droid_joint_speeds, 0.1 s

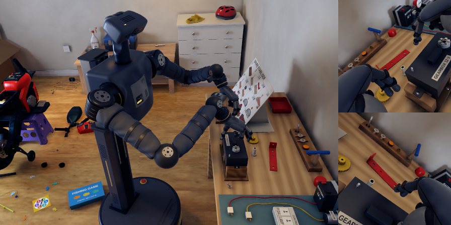R joints 64 9 -69 93 35 -83 51, 551 81 153, 0 0 -100, 93 37 0, 96, tips 15 -12 123, 24 106 124, 6 106 125, -10 40 66, -21 39 59. L joints 16 50 -8 126 57 -80 34, 469 239 173, -4 -29 -96, -99 14 0, 46, tips 15 -16 125, 24 -77 126, 6 -77 125, -10 -40 66, -22 -39 60. Torso joints 690. Base. Camera 744 -943 990, -38 74 -56, 90 42 -6

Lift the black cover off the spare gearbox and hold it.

[0.00, 0.00, 0.00, 0.00, 0.00, 0.00, 0.00, 0.00, 0.000, 0.000, 0.000, 0.000, 0.000, 0.000, 0.000, 0.000, 0.000, 0.000, 0.000, 0.000, 0.000, 0.000, 0.000, 0.00, 0.00, 0.00, 0.00, 0.00, 0.00, 0.00, 0.51, 0.000, 0.000, 0.000, 0.000, 0.000, 0.000, 0.000, 0.000, 0.000, 0.000, 0.000, 0.000, 0.000, 0.000, 0.000, 0.000, 0.000, 0.000, 0.00]
